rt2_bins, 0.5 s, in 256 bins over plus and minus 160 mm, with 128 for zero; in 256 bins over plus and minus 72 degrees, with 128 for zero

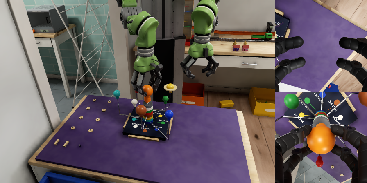R 462 -165 969, 1 0 -100, 51 -86 0, 28, tips 19 -21 146, 18 23 146, -18 23 146, -18 -22 146. L 407 60 982, 0 0 -100, -11 99 0, 50, tips 19 33 132, 18 -33 132, -18 -33 132, -18 33 132. Base. Camera 1193 -239 1408, -85 4 -52, 8 99 -6

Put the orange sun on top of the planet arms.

0 128 128 125 128 128 128 228 128 128 128 129 129 128 129 129 128 129 126 128 128 128 128 128 128 128 153 128 128 128 128 128 128 128 128 128 128 128 128 128 128 128
